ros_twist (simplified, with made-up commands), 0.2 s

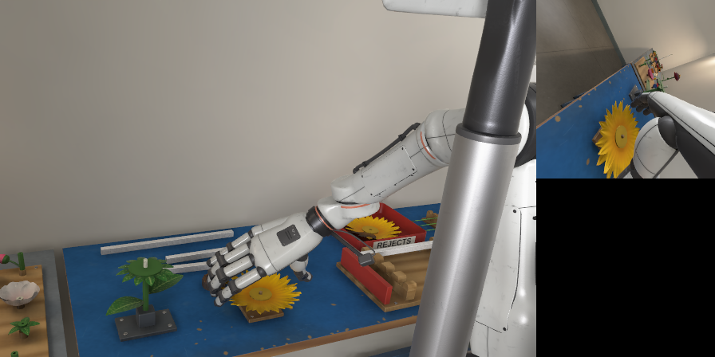R 476 308 48, 41 20 -89, -46 89 -1, 136, tips 21 -41 160, 30 172 160, 6 172 162, -18 173 156, -42 172 125. Base. Camera -491 361 659, 94 -4 -35, -2 -100 8

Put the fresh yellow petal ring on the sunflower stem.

twist: {linear: {x: -0.002, y: 0.002, z: -0.012}, angular: {x: 0.00, y: 0.00, z: 0.00}}
gripper: {position: 0.136}
thumb: {thumb_x: 0.000, thumb_y: 0.014, thumb_z: 0.006}
index: {index_x: -0.004, index_y: -0.020, index_z: 0.016}
middle: {middle_x: 0.000, middle_y: -0.015, middle_z: 0.011}
ring: {ring_x: 0.001, ring_y: -0.019, ring_z: 0.011}
little: {little_x: 0.001, little_y: -0.012, little_z: 0.015}
cmd_vel: {linear: {x: 0.000, y: 0.000}, angular: {z: 0.00}}
